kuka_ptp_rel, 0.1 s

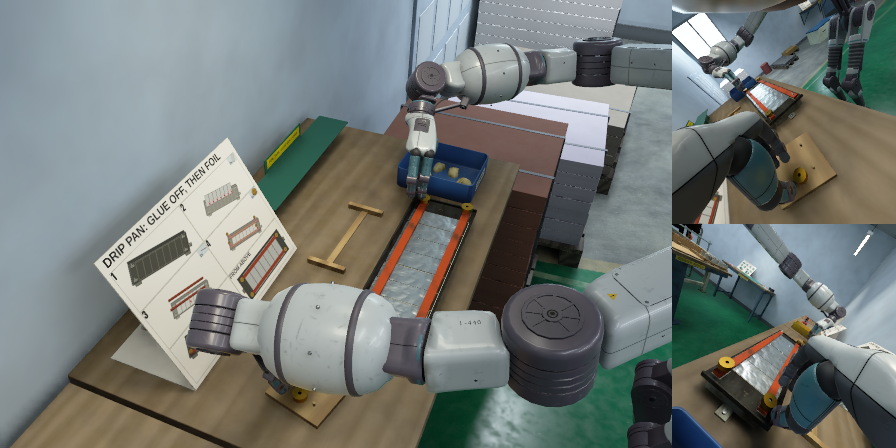R joints 88 39 -71 81 120 -67 -71, 730 -64 86, -6 27 -96, -17 95 28, 35, tips 22 31 153, 29 85 155, 6 86 155. L joints 99 49 -83 43 121 -96 -112, 768 529 70, 0 0 -100, 26 97 0, 32, tips 21 -31 153, 30 -84 155, 6 -84 154. Torso joints 485. Base. Camera 425 1113 962, 31 -71 -64, -92 -40 0

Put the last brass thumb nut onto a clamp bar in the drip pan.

R: GRIP(35.0)
L: PTP_REL {A1 -0.75, A2 0.57, A3 0.21, A4 0.85, A5 -0.03, A6 0.59, A7 -0.08}
L: GRIP(32.0)
